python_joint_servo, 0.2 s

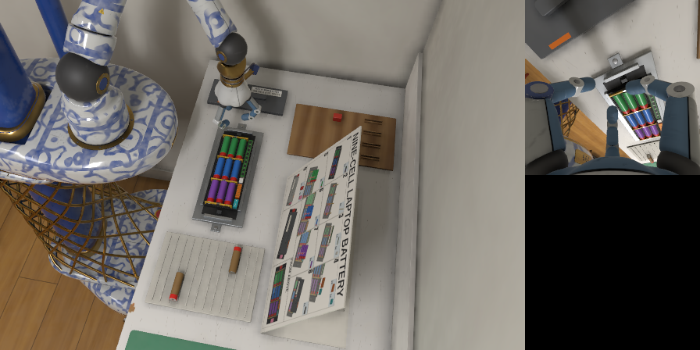R joints -75 44 -55 132 63 39 29, 356 151 67, 0 -2 -100, 54 -84 1, 46, tips 0 -35 138, 25 14 133, -26 15 133. Torso joints 573. Base. Camera 566 -728 1213, -8 53 -85, 99 17 2
arm.servo_j([-1.313, 0.772, -0.965, 2.303, 1.108, 0.680, 0.506])
arm.gripper.move(0.046)
arm.move_thumb(0.000, -0.035, 0.138)
arm.move_index(0.025, 0.014, 0.133)
arm.move_middle(-0.026, 0.015, 0.133)
torso.move(0.573)
base.move(0.000, 0.000, 0.000)

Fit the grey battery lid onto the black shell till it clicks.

arm.servo_j([-1.396, 0.828, -0.998, 2.241, 1.128, 0.750, 0.753])
arm.gripper.move(0.038)
arm.move_thumb(0.000, -0.029, 0.135)
arm.move_index(0.022, 0.013, 0.132)
arm.move_middle(-0.023, 0.013, 0.132)
